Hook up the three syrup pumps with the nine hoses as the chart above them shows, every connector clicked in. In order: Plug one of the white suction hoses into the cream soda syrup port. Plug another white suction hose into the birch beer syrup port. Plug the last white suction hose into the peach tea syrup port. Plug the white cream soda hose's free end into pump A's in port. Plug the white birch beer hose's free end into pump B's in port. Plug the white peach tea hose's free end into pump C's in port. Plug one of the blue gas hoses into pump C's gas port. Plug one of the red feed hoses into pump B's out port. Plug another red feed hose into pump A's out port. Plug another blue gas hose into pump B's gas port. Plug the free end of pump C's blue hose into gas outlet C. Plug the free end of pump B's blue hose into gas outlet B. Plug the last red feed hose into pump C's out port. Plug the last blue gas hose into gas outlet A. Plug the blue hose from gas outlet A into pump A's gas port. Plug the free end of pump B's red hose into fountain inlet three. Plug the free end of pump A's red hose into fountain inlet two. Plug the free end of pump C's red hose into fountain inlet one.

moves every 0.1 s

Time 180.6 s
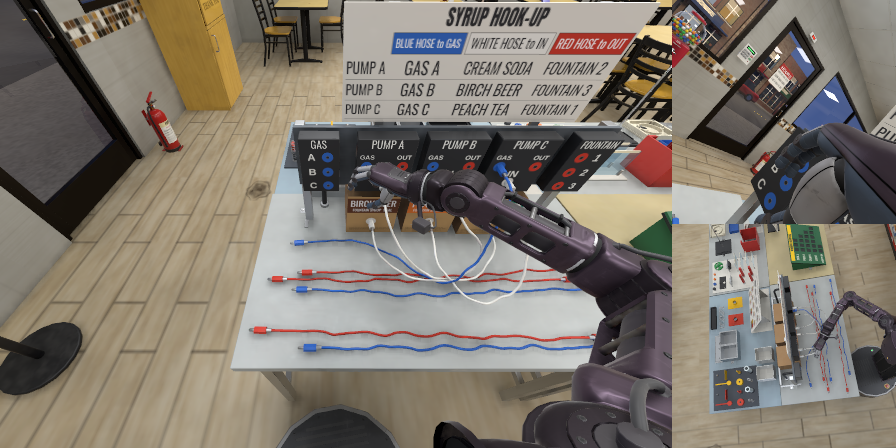C549 R516592352453582532434443550043t513511605i520567605m505567605r492533555l482533549e602575283 E491549

hold
hold
hold
hold
hold
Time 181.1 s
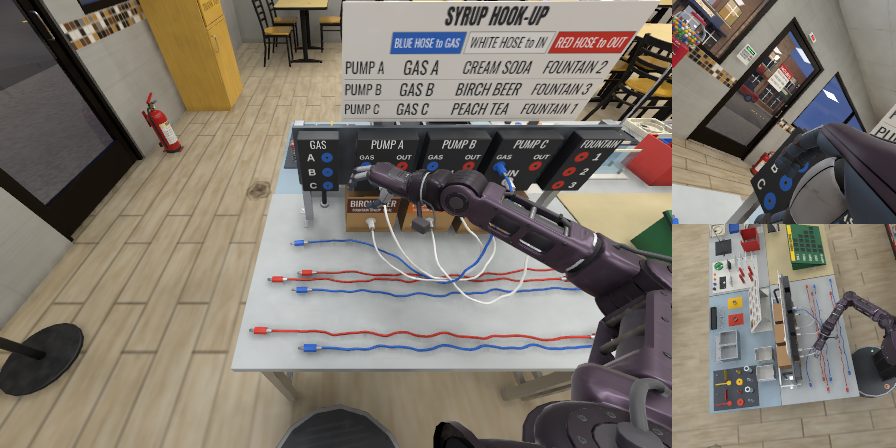C549 R515592352453582532435443550043t513511605i520567605m505567605r492533555l482533549e600575283 E491549

R488512496496505501500
R480527493492510502500
R472540490489515503500
R469547490486519504500
R469552490484522505500
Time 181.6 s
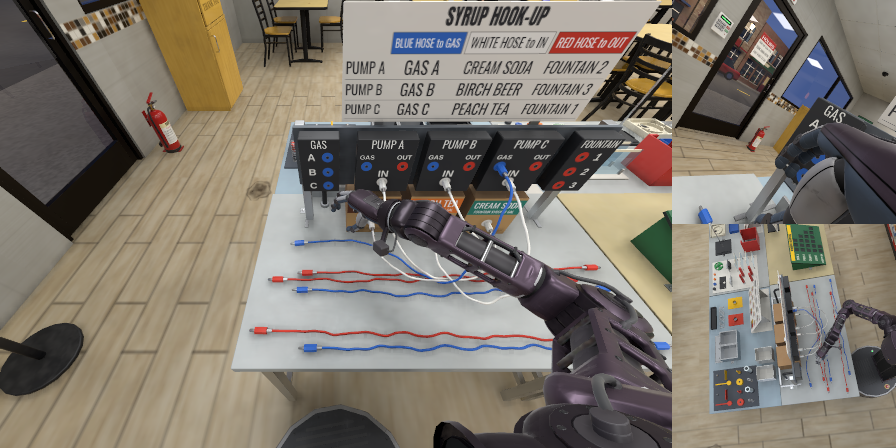C549 R504609348455585527451451572043t513511605i520567605m505567605r492533555l482533549e592590282 E491549

R468555489483523505500
R469557489483523504500
R470559490482523504500
R476558493483522504500
R482557495484520504500
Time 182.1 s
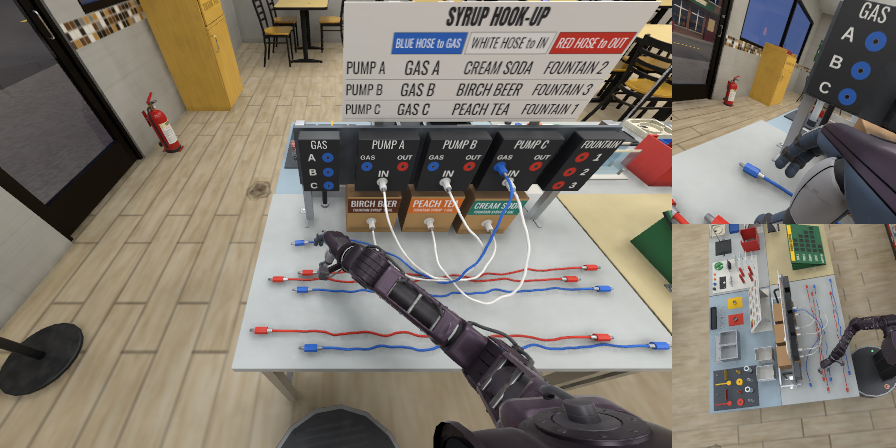C549 R492635344456588519484472595043t513511605i520567605m505567605r492533555l482533549e567616273 E491549

R490547498489514502500
R495536499494508501500
R498520500498504500500
hold
hold
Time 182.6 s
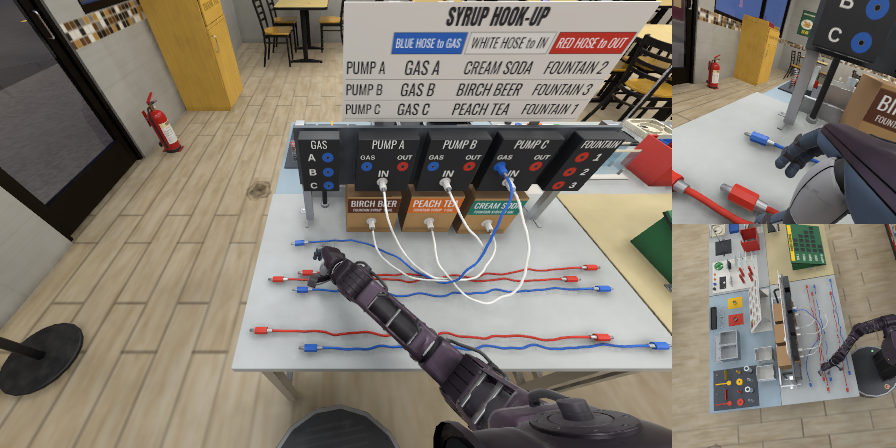C549 R489651344456589515499482598043t513511605i520567605m505567605r492533555l482533549e557622267 E491549

hold
R494506504t500511500i500490500m500490500l501499501
R490512507500499500500t500509499i500496500m500496499r500500499l501499500
R489516507t500503500i500497500m500496500r500501500l500500501
R491515505t500504500i500495500m500496500
R493513503t501511498i499493499m500494499r500500499l500500499
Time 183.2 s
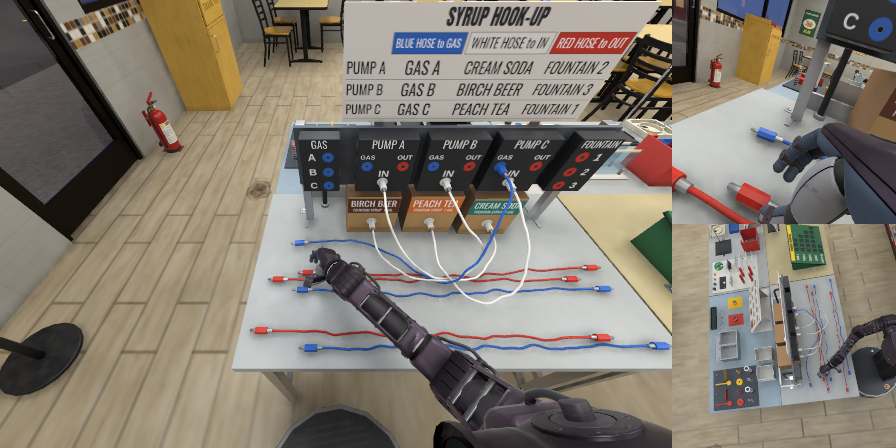C549 R486656346456589515498483598030t513518604i520562605m505561605r492534555l482533550e553622269 E491549

R495510501500500500500t500503500i500496500m500496500r500499500l501500500
R497506501t501509498i499495499m500495499r500500499l500500499
R498503501t500503499i500497499m500497499r500501498l500500498
R499501501t499497500i500501500m500501500r500500501l500500501
R499502500t499494501m500503501l500500501
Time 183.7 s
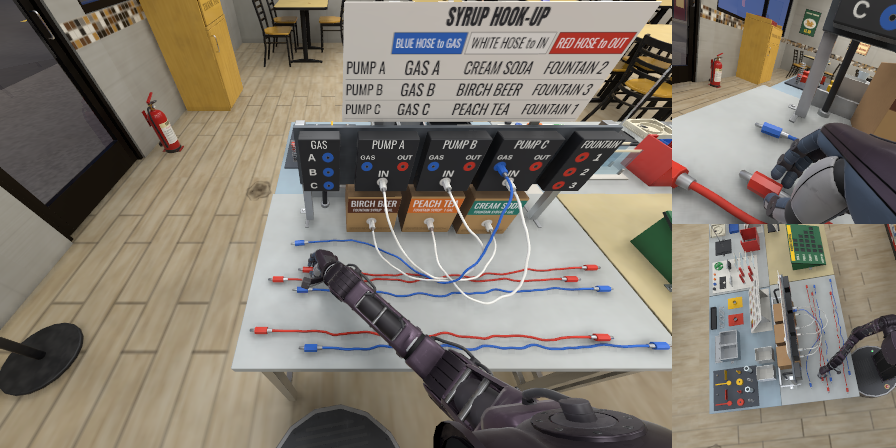C549 R484659347456589515498483598014t513527603i520554604m505554604r492534554l482533549e551622269 E491549

R499504500
R499504499t500498501
R499503499
hold
hold
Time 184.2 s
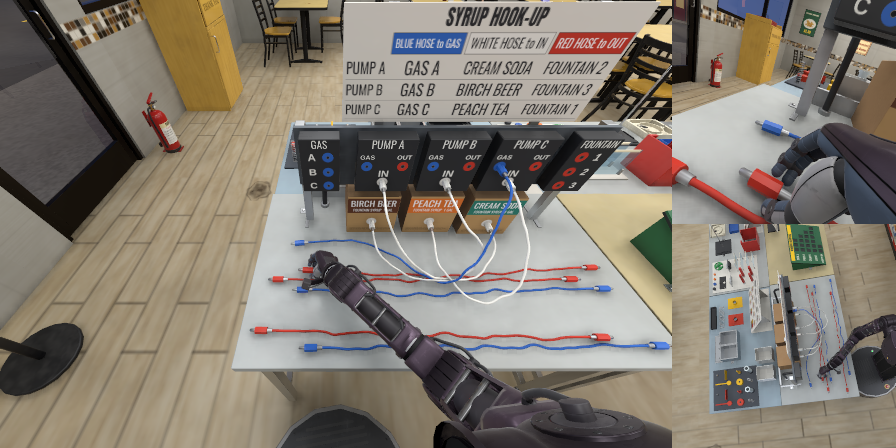C549 R484660347456589515498482598020t513524604i520556605m505557605r492533556l482533550e551623269 E491549

Rt500504500i500496500m500495500
hold
Ri500496500m500495500
Rt499499500i500501500m500495500
Rt500503499i500499499m500498499r500500499
